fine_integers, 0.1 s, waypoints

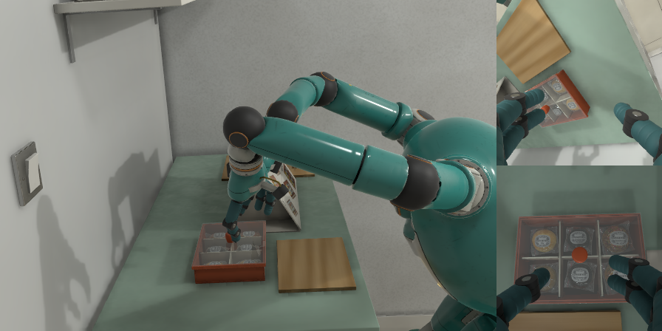R 560 150 148, 45 4 -89, 9 -100 0, 61, tips 0 -40 145, 12 39 146, -12 38 146. L 512 418 215, 6 -43 -90, 54 77 -33, 72, tips 0 45 145, 12 -44 147, -12 -44 147. Base. Camera 379 1506 671, 11 -95 -30, -99 -10 -6
55987,14993,14843,-30324,-1436,-7326,6095,0,-3984,14543,1151,3864,14609,-1151,3777,14648,51152,41817,21472,7985,27905,-6069,7249,0,4546,14535,1152,-4426,14685,-1151,-4400,14669,0,0,0

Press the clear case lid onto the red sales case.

53996,14797,18043,-29814,-1386,-8789,6084,0,-3971,14556,1151,3826,14602,-1151,3827,14658,51153,41816,21496,7927,27979,-6018,7182,0,4560,14540,1152,-4430,14678,-1151,-4432,14660,-17,42,-1
